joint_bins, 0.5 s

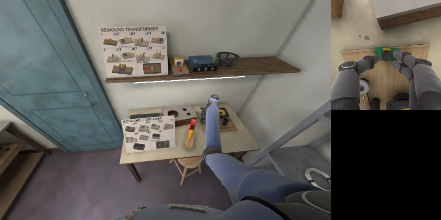R joints 31 7 19 66 8 -98 -21, 877 -479 835, 2 10 -99, 99 -14 0, 35, tips 0 -29 177, 15 28 178, -15 28 178. Torso joints 934. Base. Head -5 45. Camera 139 -14 1751, 70 -6 -71, -10 -100 0

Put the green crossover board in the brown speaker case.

128 128 129 124 128 132 128 58 128 128 128 128 128 128 128 128 128 128 128 128 128 128 128
